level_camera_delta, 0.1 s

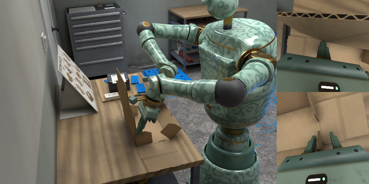R 11 705 1176, -48 87 -13, -26 0 97, 46. L -35 648 916, -40 91 -10, -24 0 97, 0. Base. Camera 736, -3 46 89, 100 6 0

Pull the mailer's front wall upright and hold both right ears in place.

R482509495499500501500 L500505501500500499500
